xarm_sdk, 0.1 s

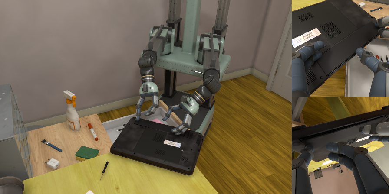R 835 134 313, 58 40 -71, -22 92 34, 31, tips 0 -66 148, 12 -18 133, -12 -18 134. L 833 230 295, 61 -48 -63, -56 -82 8, 69, tips 0 42 145, 12 -41 147, -12 -47 146. Camera 1652 529 1000, -74 -38 -55, -46 89 1
right.set_servo_cartesian([835.0, 134.5, 312.8, 154.6, 38.4, 177.2])
right.set_gripper_position(209)
right.move_thumb(0.0, -65.7, 148.2)
right.move_index(11.5, -17.6, 132.9)
right.move_middle(-11.5, -17.6, 133.7)
left.set_servo_cartesian([832.6, 230.0, 295.4, 172.6, -50.8, -28.7])
left.set_gripper_position(464)
left.move_thumb(0.0, 41.9, 145.3)
left.move_index(11.5, -40.8, 146.6)
left.move_middle(-11.5, -47.2, 145.9)

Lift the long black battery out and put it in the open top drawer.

right.set_servo_cartesian([833.4, 153.3, 314.4, 151.6, 38.2, 177.1])
right.set_gripper_position(109)
right.move_thumb(0.0, -22.0, 150.5)
right.move_index(11.5, -18.0, 132.7)
right.move_middle(-11.5, -17.7, 133.7)
left.set_servo_cartesian([831.0, 219.7, 286.8, 167.8, -50.5, -26.8])
left.set_gripper_position(361)
left.move_thumb(0.0, 42.2, 145.3)
left.move_index(11.5, -41.0, 147.0)
left.move_middle(-11.5, -1.8, 135.1)
